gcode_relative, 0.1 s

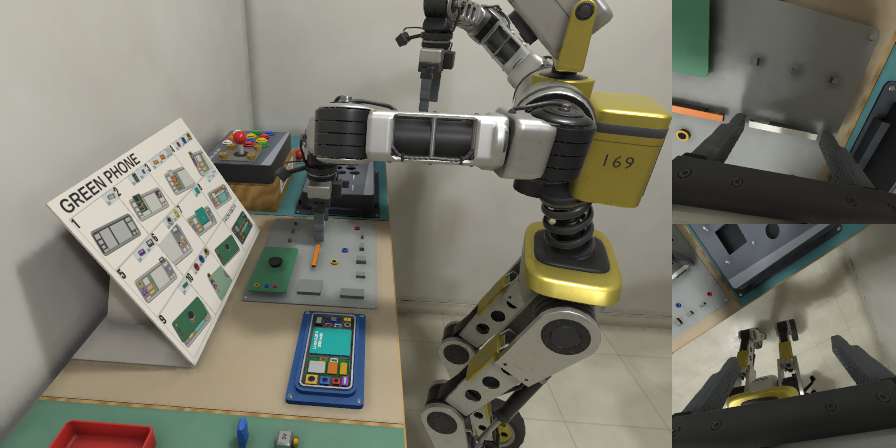R 299 -165 272, 0 0 -100, 0 -100 0, 110. L 469 88 22, 0 0 -100, 30 -95 0, 90. Base. Camera 118 894 496, 32 -82 -47, -93 -37 2

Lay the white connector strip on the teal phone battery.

T2 G91 G1 X0.0 Y0.0 Z0.0 A0.1 B-0.2 C0.0 S71.0
